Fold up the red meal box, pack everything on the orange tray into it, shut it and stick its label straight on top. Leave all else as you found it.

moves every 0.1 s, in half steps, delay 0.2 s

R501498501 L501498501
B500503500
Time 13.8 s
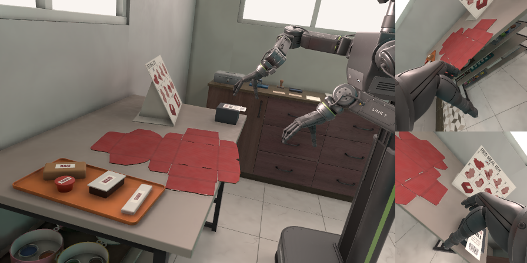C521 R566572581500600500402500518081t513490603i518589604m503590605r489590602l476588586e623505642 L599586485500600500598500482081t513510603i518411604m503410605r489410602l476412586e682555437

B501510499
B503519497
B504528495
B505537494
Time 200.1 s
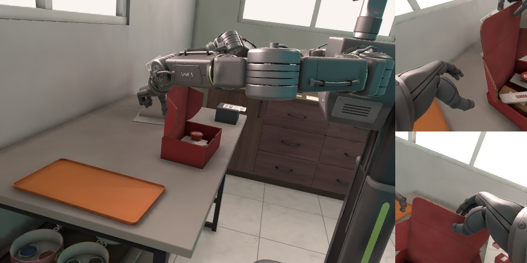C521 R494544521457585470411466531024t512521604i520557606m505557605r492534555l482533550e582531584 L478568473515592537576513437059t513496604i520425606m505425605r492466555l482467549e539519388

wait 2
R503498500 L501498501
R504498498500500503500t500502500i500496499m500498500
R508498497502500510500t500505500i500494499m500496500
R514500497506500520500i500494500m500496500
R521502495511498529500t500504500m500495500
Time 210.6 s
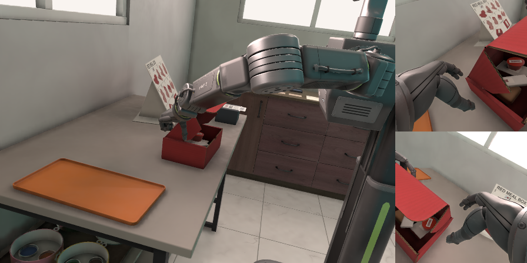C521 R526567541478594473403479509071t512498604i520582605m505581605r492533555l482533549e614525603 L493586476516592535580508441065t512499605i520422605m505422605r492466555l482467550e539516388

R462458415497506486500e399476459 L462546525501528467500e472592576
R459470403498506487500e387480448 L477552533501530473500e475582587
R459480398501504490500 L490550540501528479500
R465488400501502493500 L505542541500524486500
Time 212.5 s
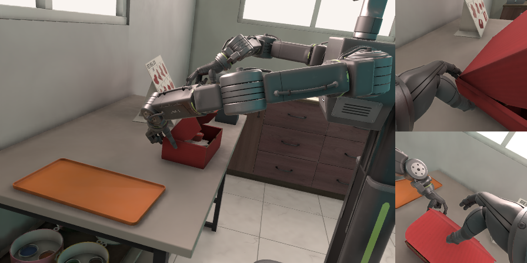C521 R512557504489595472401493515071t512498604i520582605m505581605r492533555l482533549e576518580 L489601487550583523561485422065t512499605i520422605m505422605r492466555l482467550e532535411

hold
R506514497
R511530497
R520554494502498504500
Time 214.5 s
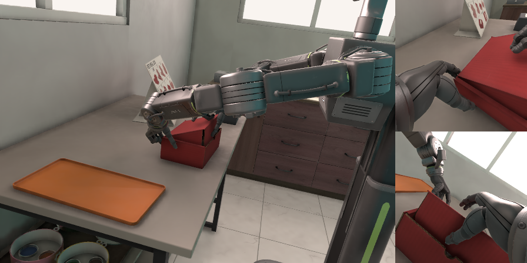C521 R518587502447584486415448510073t513496604i520582605m505581605r492534556l482533550e580545578 L489601487550583524561486422065t512499605i520421605m505422605r492466555l482467550e532535411

R511504497503504491500t498506500
R522510491505506480500t498507500 Li500503501
R535518486505506472500
R541524486503506465500
R532532489498504465500t500499500
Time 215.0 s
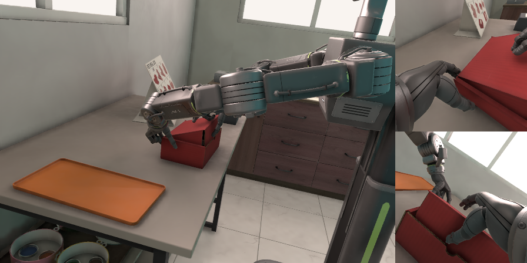C521 R519588502451586487413452511071t512498604i520582605m505581605r492534556l482533550e579544577 L489601487550583524561485422065t512499605i520421605m505422605r492466555l482467550e532535411

R520536494495502468500t501496500e494498494 Li500501500
R507534498494500475500t501496500
R503528500494500480500t501497500m500496501
R503516500 Li500501500
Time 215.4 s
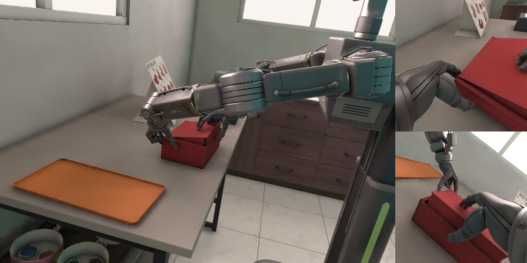C521 R525593500469594488405471513070t512501604i520582605m505584605r492534555l482533550e578545575 L489601487550583524561486422065t512499605i520423606m505422605r492466555l482467550e532535411

Rm500496501
Rm501495500
Rm501494500 Li500500499
Rm500493500
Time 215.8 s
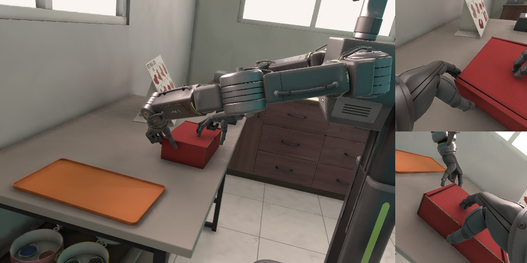C521 R526597500477596486403479514073t512498604i520582605m505585605r492533555l482533550e578545575 L489601487550583524561485422065t512499605i520423606m505422605r492466555l482467550e532535411

Rm500493501
R503498500t500506500i500492501m500493501 L497492497499500501500t501496500m500506500
R503490503500498497500t500511500i500487501m500488501 L488482492499498504500t501491500i500500501m500511500
R503478506498496496500t500512500i500487500m500487500 L484470485499496510500t500490500m500512500
R504468510497492494500t500505500i500497500m499488500 L487460482496492518500t500490500m500512500
R506462514498488493500t500504500i500497500m500495500 L494452480495486526500t500490500m500511500
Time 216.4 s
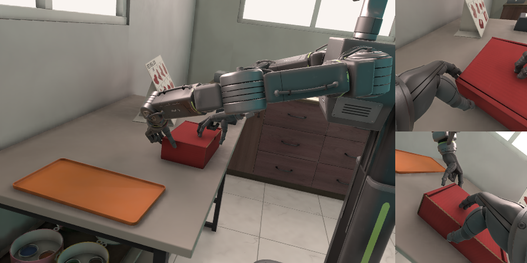C521 R526596500477596486403479513062t512503605i520574606m506579605r492533555l482533550e578544575 L488600487549584523561486422058t513495605i520422605m505428605r492466555l482467550e532534411

R506460520497484492500t500504500i499497500 L504448482494482533500t500490500i500499500m500505500
R508460524496484490500t501519497i499489498m500493498r500501498l501500499e518452536 L509448481492482537500t500498499i500502500m500502499e507412460
R506460525496482490500t500501500i500499500m500499500r500501500l501500501 L512448484491482538500t501484496i499513500m500509497r500500499l500500499e509402470
R508464524497482489500t500497500r500500501 L514452486492482534500t500497500i500504500m500502500r500500501l501500500e508408486
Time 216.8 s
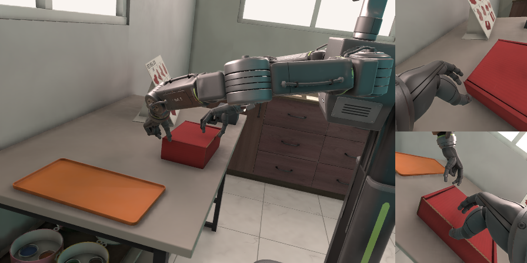C521 R526591502482597483402483508045t513510605i520568606m506568605r492533555l482533550e580540579 L485593483535590524568492427039t513483605i520422606m505441605r492466555l482467550e532526404

R508470521497484489500m500502501l500500501 L514458488494484530500i500505500m500499501e510436487
R506478514497488492500 L511470491498490523500i501507499l500500501e510462487
R503486508 L507482496i500510499e505486491
L504492498500498506500t500499500i500508500m500501500
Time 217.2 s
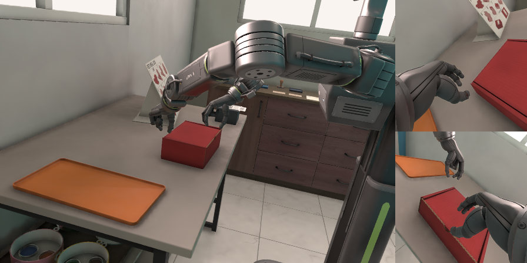C521 R528585506490597480401490498041t513513604i520566606m506567605r492534556l482533550e583531585 L486585480513597522576504435028t513477604i520429606m505444605r492466556l483467550e534510399

Lt502483494i499506499m500509497r500500498l500500498
Lt500501500i500501500m500499500r500501500l501500500
Lt500501500i500501500m500499500
Lt499509502i501502500m500495501r500500501l500500501 B499499499
